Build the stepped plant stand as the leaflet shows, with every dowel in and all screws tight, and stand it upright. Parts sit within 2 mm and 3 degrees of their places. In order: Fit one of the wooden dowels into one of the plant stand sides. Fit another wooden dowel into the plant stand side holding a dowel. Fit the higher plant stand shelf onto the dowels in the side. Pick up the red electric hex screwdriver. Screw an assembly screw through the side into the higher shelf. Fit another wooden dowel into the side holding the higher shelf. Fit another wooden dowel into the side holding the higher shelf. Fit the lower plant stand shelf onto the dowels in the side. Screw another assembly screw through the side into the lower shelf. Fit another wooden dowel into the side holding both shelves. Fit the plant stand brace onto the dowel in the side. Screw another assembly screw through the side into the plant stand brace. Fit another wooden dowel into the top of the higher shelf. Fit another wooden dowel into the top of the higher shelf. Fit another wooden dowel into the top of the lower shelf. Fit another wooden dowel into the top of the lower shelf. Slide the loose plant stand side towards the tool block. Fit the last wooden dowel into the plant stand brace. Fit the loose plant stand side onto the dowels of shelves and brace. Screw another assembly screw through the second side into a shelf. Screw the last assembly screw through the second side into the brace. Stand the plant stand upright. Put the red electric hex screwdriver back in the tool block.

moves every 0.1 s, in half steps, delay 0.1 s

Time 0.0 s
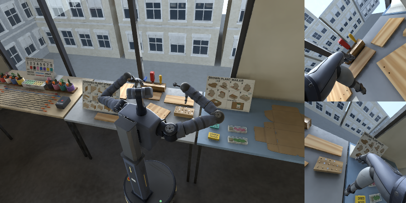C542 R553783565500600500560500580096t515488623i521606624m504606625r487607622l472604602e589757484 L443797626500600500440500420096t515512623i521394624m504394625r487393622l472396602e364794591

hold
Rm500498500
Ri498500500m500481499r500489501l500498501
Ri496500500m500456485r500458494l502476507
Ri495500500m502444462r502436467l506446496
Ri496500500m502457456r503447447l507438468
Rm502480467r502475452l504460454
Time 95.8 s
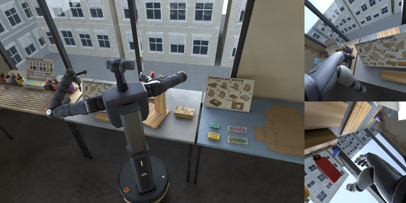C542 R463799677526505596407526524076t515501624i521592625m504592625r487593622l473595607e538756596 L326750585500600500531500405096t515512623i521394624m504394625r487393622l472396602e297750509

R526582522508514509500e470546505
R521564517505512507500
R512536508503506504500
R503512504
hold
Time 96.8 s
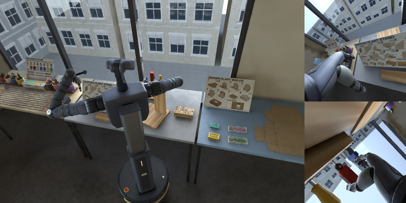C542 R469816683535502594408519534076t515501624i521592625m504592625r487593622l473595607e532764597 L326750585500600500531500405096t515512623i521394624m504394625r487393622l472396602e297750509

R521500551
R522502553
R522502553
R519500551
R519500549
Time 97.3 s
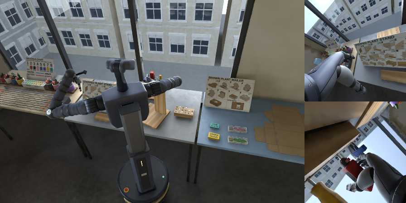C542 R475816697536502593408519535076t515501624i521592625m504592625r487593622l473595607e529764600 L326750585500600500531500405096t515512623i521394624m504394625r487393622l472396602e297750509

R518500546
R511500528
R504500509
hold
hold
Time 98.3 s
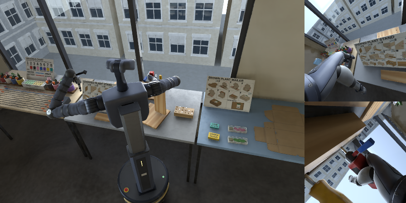C542 R478816704535502594408519534018t519535624i522567624m504568623r486567620l469573613e527764601 L326750585500600500531500405096t515512623i521394624m504394625r487393622l472396602e297750509

Rt500496500i499478491m501480489r502479491l506480497
Rt502518496i498480489m501481487r503481489l507481495
Rt503530495i497481488m501483486r503482487l508481493
Rt502526495i496482487m501485485r502484486l508482492
Rt500520495i496482487m500487484r502486484l507483491
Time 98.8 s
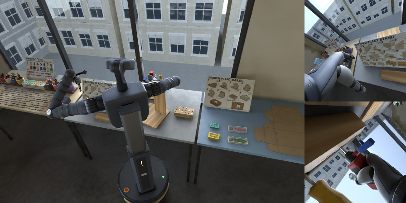C542 R478816704535502593408519534000t520534625i522550616m505541606r489539606l474555609e527764601 L326750585500600500531500405096t515512623i521394624m504394625r487393622l472396602e297750509

Ri497483488m500489483r504488484l507483491
Ri498485490m499491482r504489483l508483490
R496496503
R496478503m500494486e505486503
R496458503m501492482e511476504
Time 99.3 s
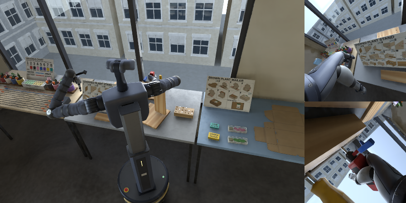C542 R478816703535503594408521534000t521533625i521546613m505534596r491534596l474547606e528764601 L326750585500600500531500405096t515512623i521394624m504394625r487393622l472396602e297750509

R496442503
R496438501t498520495l508488493
R496438503
R496440503l509489493
R496440503
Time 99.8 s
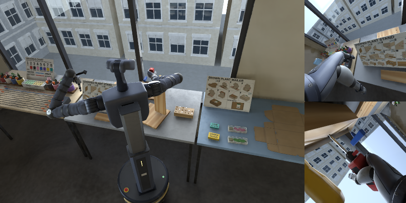C542 R478802703535502594408521534000t522533625i521546613m506534595r492534596l474546605e533756601 L326750585500600500531500405096t515512623i521394624m504394625r487393622l472396602e297750509

R496438503
R498458502
R500482500
hold
hold
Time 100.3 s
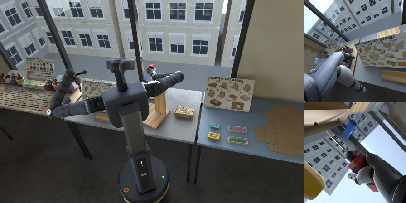C542 R477794704535502594408519534000t523533625i521546613m506533595r492533596l475545605e535753600 L326750585500600500531500405096t515512623i521394624m504394625r487393622l472396602e297750509

hold
hold
R500496498
hold
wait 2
R502466487500508502500
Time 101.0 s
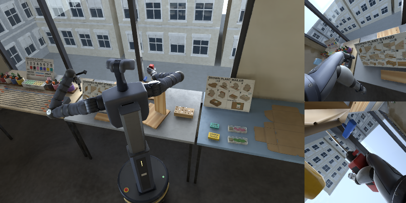C542 R477794704535502593408519535000t523533625i521546613m506533595r492533596l475545605e535753600 L326750585500600500531500405096t515512623i521394624m504394625r487393622l472396602e297750509

R504434475501516504500
R504414465501516506500e523460492
R503408461501512504500e525456490
R506404462500508502500
R508404464
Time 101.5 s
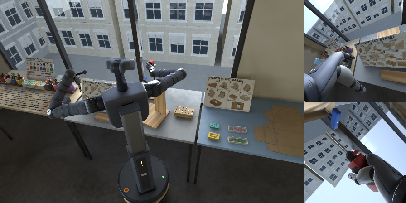C542 R479773695546502589412516545000t523533625i521546613m506533595r492533595l475545605e541743597 L326750585500600500531500405096t515512623i521394624m504394625r487393622l472396602e297750509

R512404465500494498500
R516404467498488498500
R517416473497486496500
R517432479497486496500
R510462490498490498500
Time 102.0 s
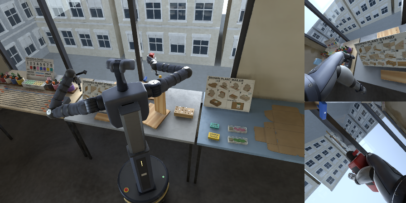C542 R483750687537502593409519536000t523533625i521546613m506533595r492533595l475545605e550735588 L326750585500600500531500405096t515512623i521394624m504394625r487393622l472396602e297750509

hold
R498500500
hold
B500500499
B494500494
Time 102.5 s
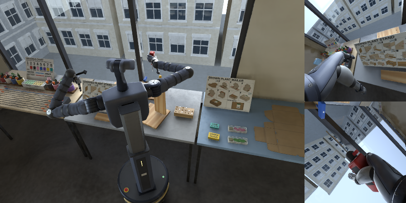C542 R483749687536502593408519535000t523533625i521546613m506533595r492533595l475545605e551734586 L326750585500600500531500405096t515512623i521394624m504394625r487393622l472396602e297750509

B483500483
B470501474
R510494490 L508494490 B459501470
B450501463
R501492489 B443501454
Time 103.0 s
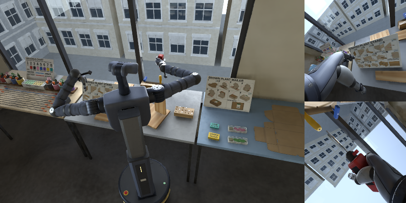C542 R512749663548502588413519546000t523533625i521546613m506533595r492533595l475545605e565734553 L343750583500600500518500402096t515512623i521394624m504394625r487393622l472396602e303750511

B438502447
R499496496 L499500498 B436502443
B437502442
R501498497 B439501443
B444501447
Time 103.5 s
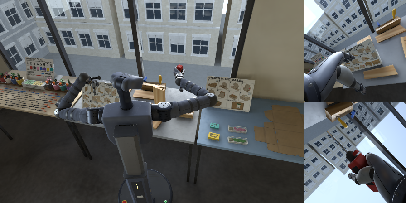C542 R548749614564502577424519563000t523533625i521546613m506533595r492533595l475545605e578734503 L366750569500600500499500400096t515512623i521394624m504394625r487393622l472396602e312750508

B452501453
B462500461
R496502508 B473500473
B485499484
R496502511 L496504508
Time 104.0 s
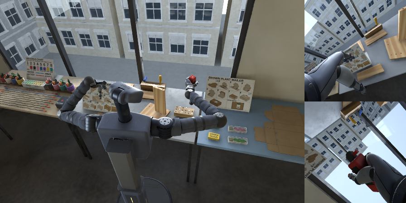C542 R567748575574502567434519573000t523533625i521546613m506533595r492533595l475545605e581734455 L381749556500600500484500401096t515512623i521394624m504394625r487393622l472396602e320750504

hold
hold
L499500498
hold
hold
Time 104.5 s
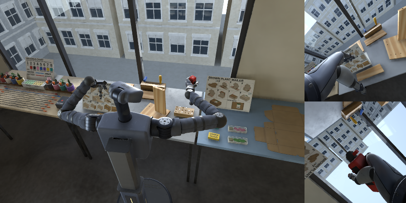C542 R567749576574502567434519573000t523533625i521546613m506533595r492533595l475545605e581734455 L381750558500600500484500401096t515512623i521394624m504394625r487393622l472396602e320750503

hold
hold
hold
hold
R489532506500510500500 B500500500
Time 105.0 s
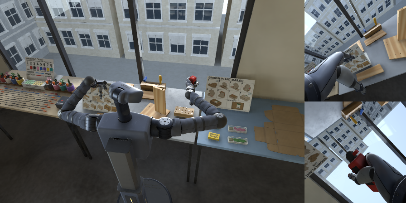C542 R567749576575502567434519573000t523533625i521546613m506533595r492533595l475545605e581734455 L381750558500600500484500401096t515512623i521394624m504394625r487393622l472396602e320750504

R479570516498520501500
R471596525498524501500
R468604527500528500500
R467608526500530500500e461552590
R465606524498530501500
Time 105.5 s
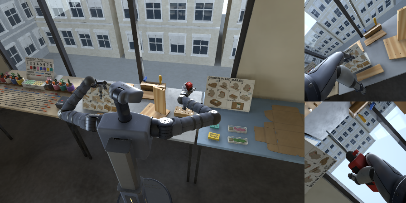C542 R561773581588502548452519586000t523533625i521546613m506533595r492533595l475545605e575745475 L381750558500600500484500401096t515512623i521394624m504394625r487393622l472396602e320750504

R468604524498528501500
R468604524498528501500
R473590521500524500500
R478572517500520500500
R489540509
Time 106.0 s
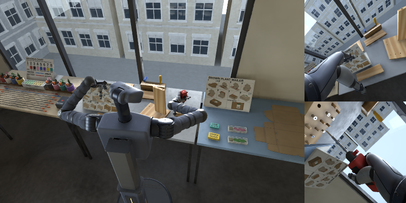C542 R554798587597502526474519595000t523533625i521546613m506533595r492533595l475545605e559761492 L381750558500600500484500401096t515512623i521394624m504394625r487393622l472396602e320750504

hold
R500496497
hold
hold
hold
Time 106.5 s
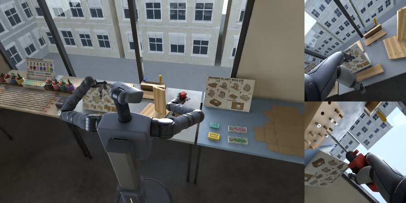C542 R554800587597502525475519595000t523533625i521546613m506533595r492533595l475545605e558763493 L381750558500600500484500401096t515512623i521394624m504394625r487393622l472396602e320750504

hold
hold
R496500521497500502500
R493502543492500503500e473494534
R489502554492500503500e465494540
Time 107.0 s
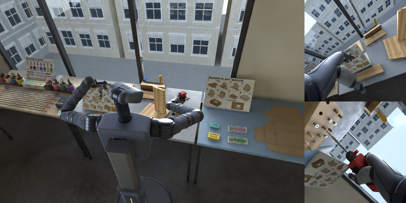C542 R553800590597503525475520595000t523533625i521546613m506533595r492533595l475545605e557763494 L381750557500600500484500401096t515512623i521394624m504394625r487393622l472396602e320750504

R487504553492500503500e464498535
R488504550492498503500e464500535
R490500546492498503500
R495500526
hold
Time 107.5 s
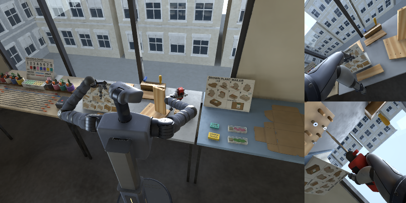C542 R550801604597506525475526593000t523533625i521546613m506533595r492533595l475545605e546762505 L381750558500600500484500401096t515512623i521394624m504394625r487393622l472396602e320750504

hold
R499498498
hold
hold
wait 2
R502506499
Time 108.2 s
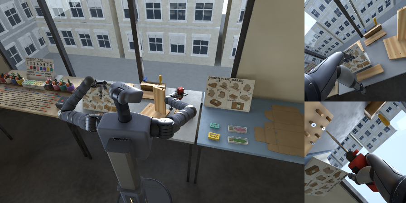C542 R550802604597506525474526593000t523533625i521546613m506533595r492533595l475545605e546762505 L381750558500600500484500401096t515512623i521394624m504394625r487393622l472396602e320750504

R502514499
R500516500
R500512500
R499510498
R499510498
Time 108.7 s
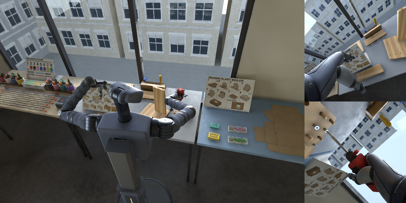C542 R551805604597506525474526593000t523533625i521546613m506533595r492533595l475545605e545764505 L381750558500600500484500401096t515512623i521394624m504394625r487393622l472396602e320750504

R500510500500500500500
hold
R500502500
R500496500
R502492499
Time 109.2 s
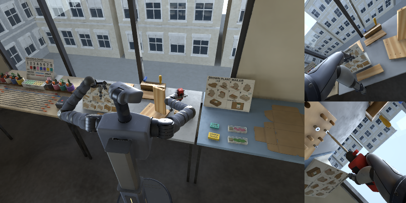C542 R550805604597506525474527593000t523533625i521546613m506533595r492533595l475545605e545764505 L381750558500600500484500401096t515512623i521394624m504394625r487393622l472396602e320750504

R500486500
R500480500
R499478498
R499474498
R500468500
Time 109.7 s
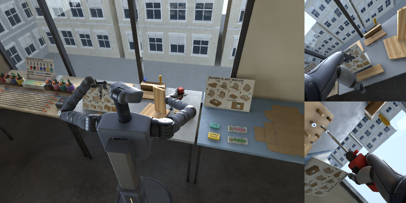C542 R550801604597506525474526593000t523533625i521546613m506533595r492533595l475545605e546762504 L381750558500600500484500401096t515512623i521394624m504394625r487393622l472396602e320750504

R502462499
R502460499
R499458498e509476505
R499458498
R500472500
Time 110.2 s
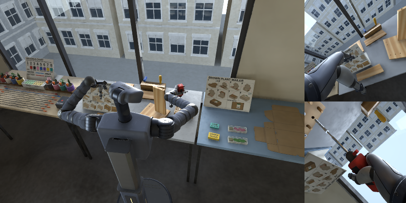C542 R550791604597505525474526593000t523533625i521546613m506533595r492533595l475545605e549757504 L381750558500600500484500401096t515512623i521394624m504394625r487393622l472396602e320750504

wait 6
R499498498
hold
hold
hold
R519496495501496517500
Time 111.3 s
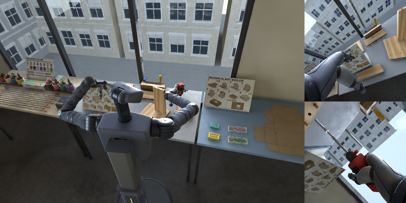C542 R550790604597505525474526593000t523533625i521546613m506533595r492533595l475545605e549756504 L381750558500600500484500401096t515512623i521394624m504394625r487393622l472396602e320750504

R540492490498490537500
R561494481498486560500
R567500469496482576500
R553512454495486585500e576466412
R532524443493490586500e561470418
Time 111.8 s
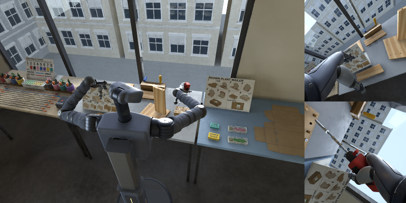C542 R562792599580549534455512589000t523533625i521546613m506533595r492533595l475545605e567750487 L381750558500600500484500401096t515512623i521394624m504394625r487393622l472396602e320750504

R508538428491494587500e551478415
R481554406490500591500
R455568383488506595500
R420584347488512600500
R392590326488516600500
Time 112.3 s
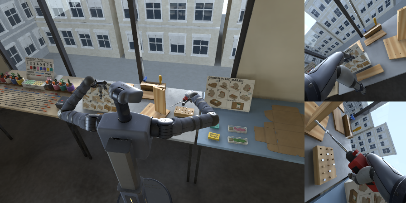C542 R556808575517594528458481589000t523533625i521546613m506533595r492533595l475545605e579748461 L381750558500600500484500401096t515512623i521394624m504394625r487393622l472396602e320750504

R407568362490514573500
R440536422493510540500
R455522454497508525500
R458524459497506522500
R461522456499506521500
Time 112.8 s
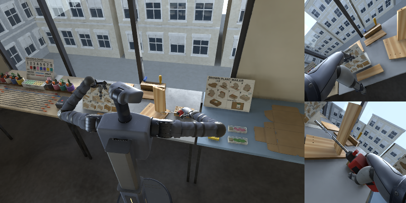C542 R536822548472593524480470593000t523533625i521546613m506533595r492533595l475545605e580748448 L381750558500600500484500401096t515512623i521394624m504394625r487393622l472396602e320750504

R463520455499506521500e494520472
R460520455497506520500e492536460
R459520456497506520500e487542457
R460518458499506518500e486540455
R461520456500506520500e483538458
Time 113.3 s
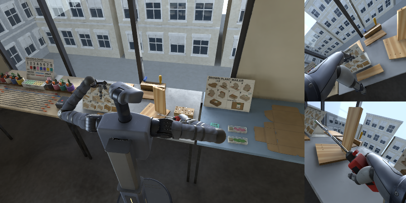C542 R525828536456586525491469595000t523533625i521546613m506533595r492533595l475545605e578756438 L381750558500600500484500401096t515512623i521394624m504394625r487393622l472396602e320750504

R453524453501508524500e475550448
R444530447502510529500e464564440
R441534442502512529500e457564434
R440532445502514529500e459554446
R439532446502514529500
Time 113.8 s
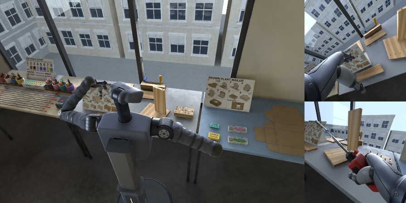C542 R511835523439573531508467594000t523533625i521546613m506533595r492533595l475545605e569771423 L381750558500600500484500401096t515512623i521394624m504394625r487393622l472396602e320750504

R426542443505516536500
R407556435510520545500
R408558442513522546500
R421552460512520539500
R439546479511518534500
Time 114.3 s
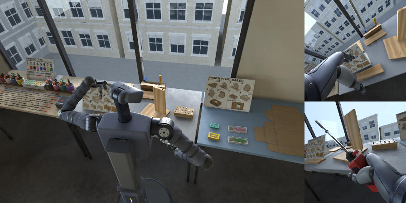C542 R491846509424547545533468589000t523533625i521546613m506533595r492533595l475545605e556785416 L381750558500600500484500401096t515512623i521394624m504394625r487393622l472396602e320750504

R450542491512516531500
R459542499514516527500
R465542507514516525500
R471542515514516525500
R477542520515516526500
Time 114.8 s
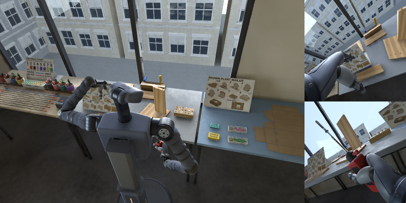C542 R476858508424515563557471577000t523533625i521546613m506533595r492533595l475545605e532804421 L381750558500600500484500401096t515512623i521394624m504394625r487393622l472396602e320750504

R484538525514516522500
R490532526513512517500
R496522518509508511500
hold
R500502500
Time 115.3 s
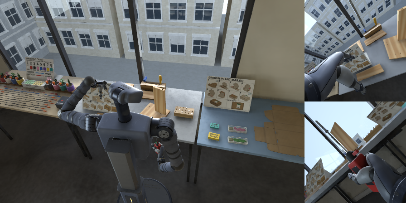C542 R473865514430494571570473566000t523533625i521546613m506533595r492533595l475545605e516812433 L381750558500600500484500401096t515512623i521394624m504394625r487393622l472396602e320750504

hold
hold
hold
hold
R501500502
